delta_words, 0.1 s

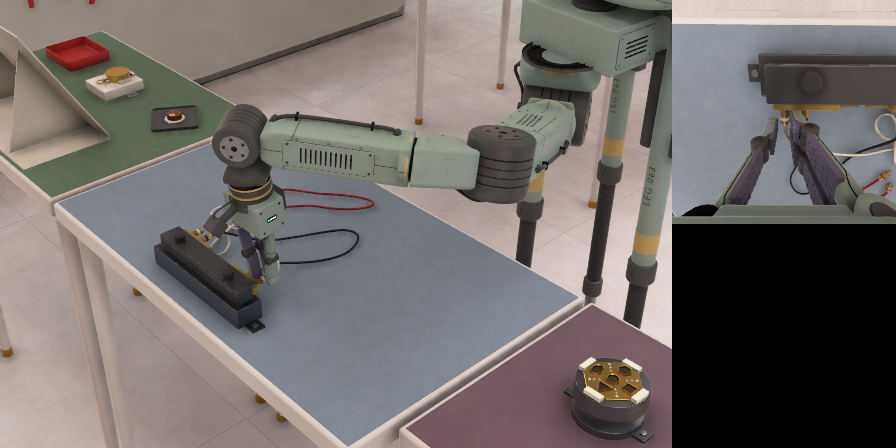R -126 877 1227, 8 99 6, -65 1 76, 15. Base. Camera 938, -1 54 84, 100 2 0

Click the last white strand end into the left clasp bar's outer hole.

R right 1 up 10 away 2 tipleft 1 open 1 B500500500
